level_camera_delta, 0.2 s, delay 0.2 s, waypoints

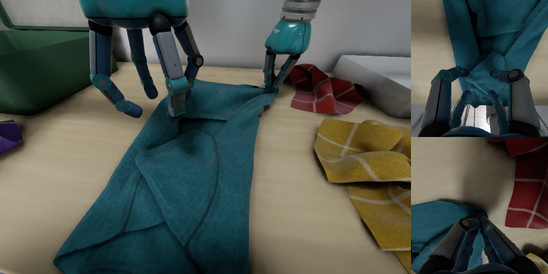R 169 147 364, -1 100 7, 29 7 -96, 0, tips 0 -1 123, 6 0 128, 0 10 129, -6 0 127. L -56 88 168, 0 100 0, 81 0 59, 50, tips 0 32 123, 31 0 123, 0 -31 123, -32 0 123. Base. Head 5 42. Camera 982, 0 67 74, 100 0 0

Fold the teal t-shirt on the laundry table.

R500500501500500500501t500527476i451500455m500447453r544500456 L495494548500500500479t500491499i490500498m500510499r510500499 B500500500 E500499
